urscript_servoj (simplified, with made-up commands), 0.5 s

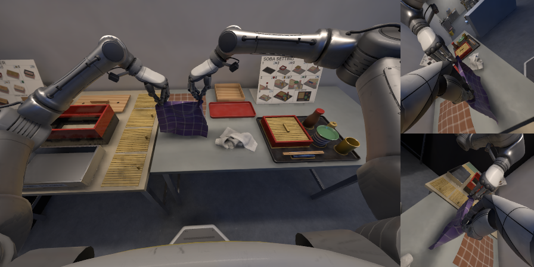R joints 90 50 -76 100 111 -53 -27, 643 -29 1094, 6 0 -100, 0 100 0, 0, tips 18 48 132, 24 63 135, 6 62 135, -11 56 131. L joints 60 51 -38 105 97 -80 -30, 631 140 1076, 6 1 -100, 0 100 1, 0, tips 17 -44 135, 24 -53 135, 6 -52 136, -11 -51 132. Torso joints 758. Base. Head -3 50. Camera 134 -3 1452, 64 -3 -77, -5 -100 0
right: servoj([1.5630, 0.8798, -1.3276, 1.7523, 1.9460, -0.9165, -0.4795])
right: rq_move(255)
right: set_thumb([0.018, 0.048, 0.132])
right: set_index([0.024, 0.063, 0.135])
right: set_middle([0.006, 0.062, 0.135])
right: set_ring([-0.011, 0.056, 0.131])
left: servoj([1.0423, 0.8839, -0.6553, 1.8374, 1.6878, -1.3897, -0.5292])
left: rq_move(255)
left: set_thumb([0.017, -0.044, 0.135])
left: set_index([0.024, -0.053, 0.135])
left: set_middle([0.006, -0.052, 0.136])
left: set_ring([-0.011, -0.051, 0.132])
set_torso([0.758])
set_base([0.000, 0.000, 0.0000])
set_head([-0.0513, 0.8730])

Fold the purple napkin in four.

right: servoj([1.5919, 0.9989, -1.3557, 2.0572, 1.8497, -0.8307, -0.2521])
right: rq_move(254)
right: set_thumb([0.020, 0.067, 0.123])
right: set_index([0.022, 0.047, 0.129])
right: set_middle([0.006, 0.053, 0.131])
left: servoj([0.9542, 0.9864, -0.6085, 2.1239, 1.6964, -1.3496, -0.3586])
left: set_thumb([0.020, -0.069, 0.125])
left: set_index([0.021, -0.041, 0.131])
left: set_middle([0.006, -0.045, 0.132])
left: set_ring([-0.011, -0.052, 0.132])
set_base([0.000, 0.000, 0.0001])
set_head([-0.0497, 0.8729])
